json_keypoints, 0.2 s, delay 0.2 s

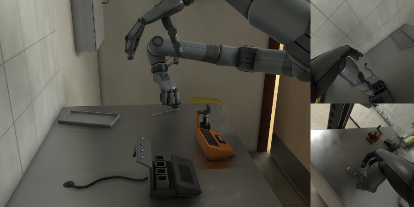R 526 -470 18, 0 -1 -100, -32 95 -1, 11, tips 17 27 108, 26 65 109, 6 44 75, -13 40 67. L 597 -91 311, 0 0 -100, -100 0 0, 96, tips 17 13 122, 29 -106 123, 6 -107 125, -18 -107 121. Camera 635 720 481, -4 -94 -35, -100 5 -1
{"right": {"points": [526.0, -469.4, 137.5, 530.7, -484.9, 17.6, 520.9, -455.6, 17.4], "thumb": [17.4, 27.2, 107.8], "index": [25.6, 65.3, 108.9], "middle": [5.6, 43.8, 74.9], "ring": [-13.1, 40.4, 66.7]}, "left": {"points": [597.0, -91.2, 431.2, 538.9, -91.2, 311.2, 654.9, -91.1, 311.1], "thumb": [16.8, 12.6, 122.0], "index": [29.1, -106.0, 123.5], "middle": [5.6, -106.9, 124.6], "ring": [-18.0, -107.0, 121.0]}}

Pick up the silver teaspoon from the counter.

{"right": {"points": [528.7, -466.1, 127.0, 533.5, -481.4, 7.0, 523.8, -452.2, 6.9], "thumb": [17.4, 27.4, 107.7], "index": [25.5, 66.1, 109.3], "middle": [5.6, 44.0, 75.6], "ring": [-13.1, 39.8, 66.1]}, "left": {"points": [596.5, -90.9, 431.5, 538.5, -91.0, 311.5, 654.5, -90.8, 311.5]}}
